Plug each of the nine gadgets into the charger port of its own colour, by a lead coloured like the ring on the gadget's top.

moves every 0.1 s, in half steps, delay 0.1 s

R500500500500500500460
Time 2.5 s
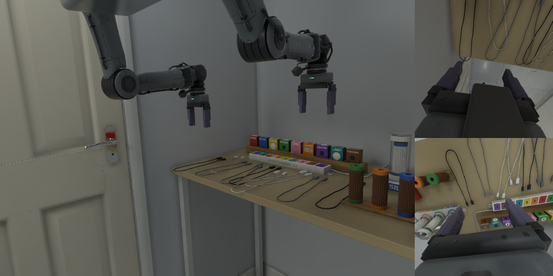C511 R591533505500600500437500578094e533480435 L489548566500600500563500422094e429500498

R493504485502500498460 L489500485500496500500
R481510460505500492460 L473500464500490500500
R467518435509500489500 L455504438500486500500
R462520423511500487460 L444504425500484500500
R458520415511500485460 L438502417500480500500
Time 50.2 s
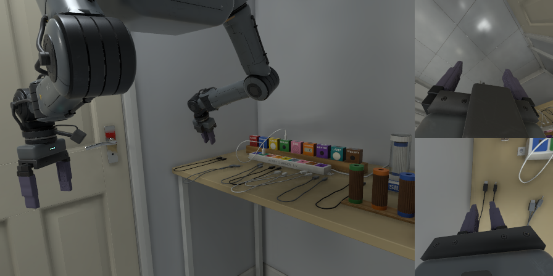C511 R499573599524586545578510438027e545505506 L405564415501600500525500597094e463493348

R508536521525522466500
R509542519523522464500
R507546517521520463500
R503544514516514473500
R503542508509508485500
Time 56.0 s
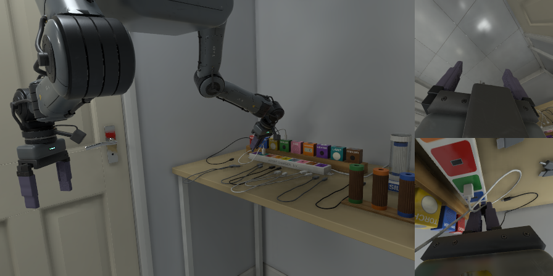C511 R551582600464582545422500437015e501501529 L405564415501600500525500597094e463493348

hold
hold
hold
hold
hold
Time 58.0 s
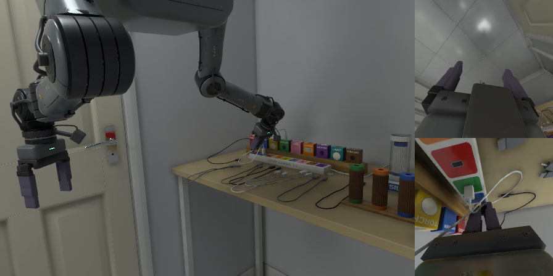C511 R551583600464582545423500437015e502501529 L405564415501600500525500597094e463493348

R522502500
R520502500
R514502499
R508502499
R502504498
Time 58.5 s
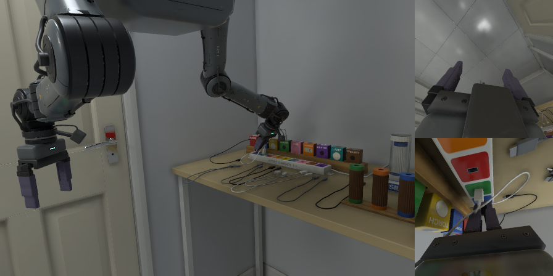C511 R556583600464582545423500436015e507501530 L405564415501600500525500597094e463493348

R502506498
R500508498
R498510498
hold
hold
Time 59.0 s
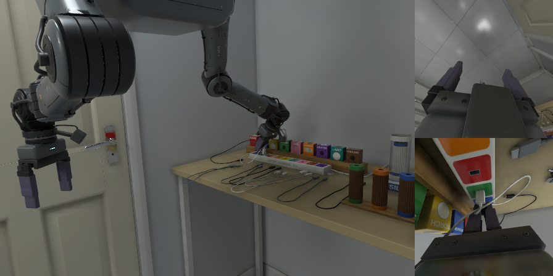C511 R556584600463581545423500436015e508501530 L405564415501600500525500597094e463493348

hold
hold
hold
hold
R496514494498502500500
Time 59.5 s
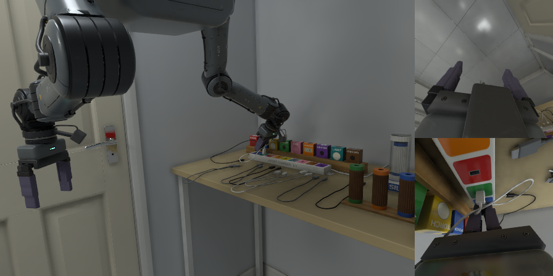C511 R556584600463581545423500436015e508501530 L405564415501600500525500597094e463493348

R493520491496502500500
R493524491
R491528489
R491530489
R489534489
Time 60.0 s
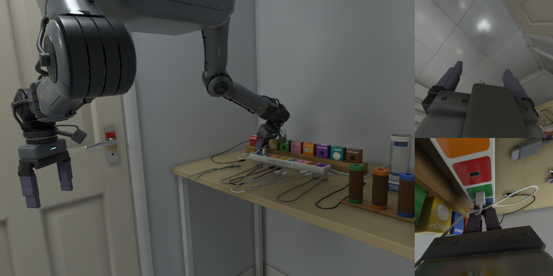C511 R556585600463581545423500437015e508501530 L405564416501600500525500597094e463493348

hold
R491524489
R494514494
R498506498498500500500
R500502498
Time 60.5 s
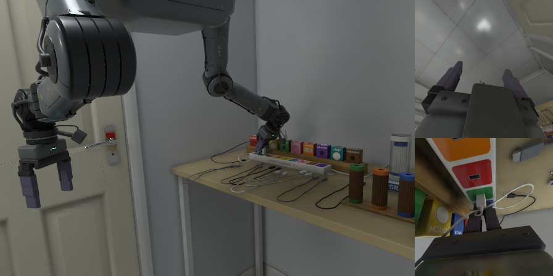C511 R556586600463581545422500437015e509502529 L405564416501600500525500597094e463493348

hold
hold
hold
hold
hold
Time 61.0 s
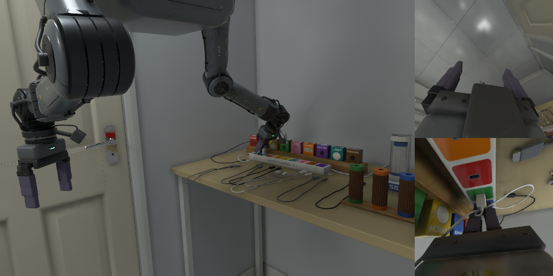C511 R556586600463581545423500437015e509501530 L405564415501600500525500597094e463493348

R500502498498500500512
hold
hold
R500502500500500500500
hold
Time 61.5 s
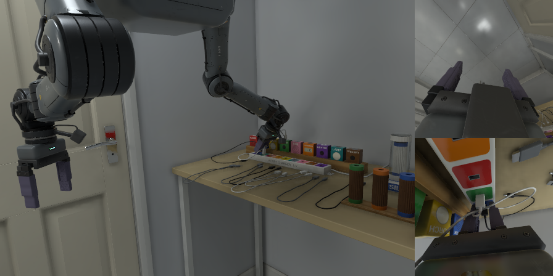C511 R556586600463582544423500437027e509502529 L405564415501600500525500597094e463493348

hold
R502486494
R509462487500500498500
R510446481497496486500
R504438480492488467500
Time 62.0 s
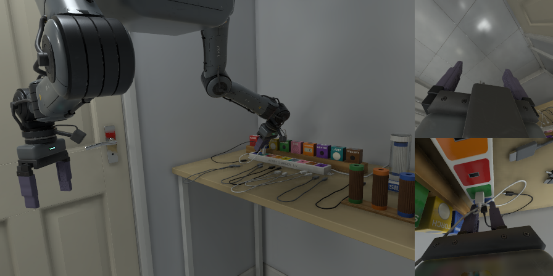C511 R557582599464582545423500437027e507502529 L405564415501600500525500597094e463493348

R489444485489482455500
R481456490490480449500
R474470496488478449500
R470480496488480449500e550538398
R466486495488480451500
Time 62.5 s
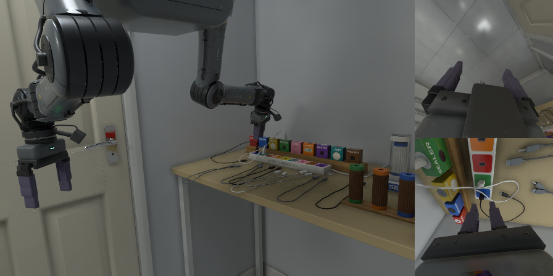C511 R554569595494594533438523425027e501512507 L405564415500600500525500597094e462493348

R462490495485480455500
R462494495483478455500
R460498495483478455500
R456504493481476456500
R454508492479474456500
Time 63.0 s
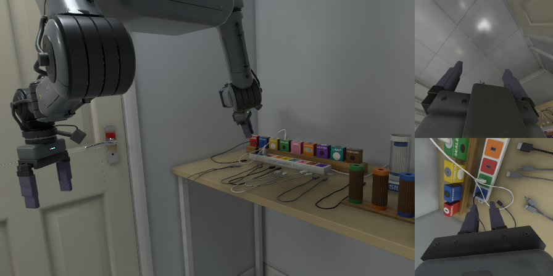C511 R545566594532592523467533411027e532513494 L405564415501600500525500597094e463493348

R454512492477472454500
R458518493477472456500
R460524495477470458500
R462534497477468458500
R468544498479468460500
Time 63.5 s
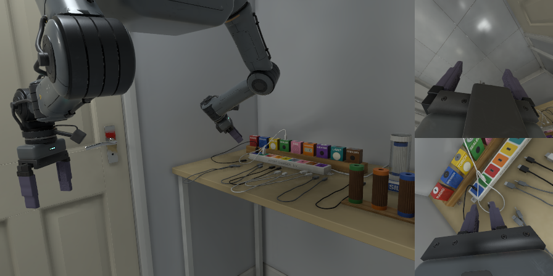C511 R533570591563575518504520402027e548500516 L405564415501600500525500597094e463493348

R476558496481470466500
R484566497484474473500
R490558499491484485500
R496544502496494496500
R500524500
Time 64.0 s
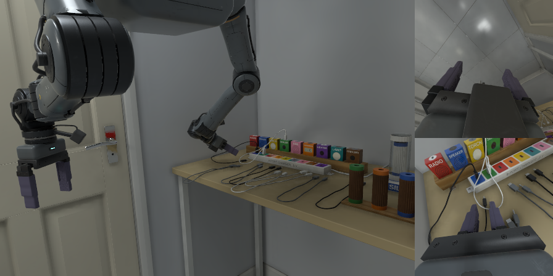C511 R528585591578557525531500405027e534501524 L405564415500600500525500597094e463493348

R500508500
hold
hold
R514514505500502500495
R529526510500506500500
